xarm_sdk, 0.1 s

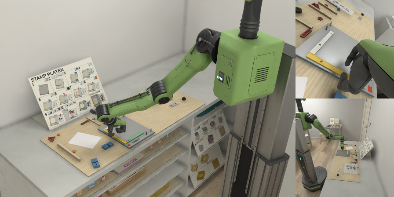R 369 -494 35, 4 -10 -99, -93 -36 0, 10, tips 17 29 107, 18 65 108, 7 43 73, -10 41 65. Base. Camera 890 875 1067, -40 -78 -49, -89 45 2
arm.set_servo_cartesian([369.1, -493.6, 35.5, -179.9, -5.9, -68.8])
arm.set_gripper_position(86)
arm.move_thumb(17.3, 29.2, 106.6)
arm.move_index(17.9, 64.6, 107.5)
arm.move_middle(6.6, 43.2, 73.4)
arm.move_ring(-10.0, 40.8, 65.1)
base.move(0.0, 0.0, 0.0)

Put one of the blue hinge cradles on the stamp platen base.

arm.set_servo_cartesian([367.8, -495.5, 51.7, -180.4, -6.7, -67.8])
arm.set_gripper_position(175)
arm.move_thumb(17.2, 22.3, 107.5)
arm.move_index(16.9, 71.4, 107.5)
arm.move_middle(6.6, 43.6, 73.0)
arm.move_ring(-10.0, 40.9, 65.2)
base.move(0.1, 0.0, 0.0)
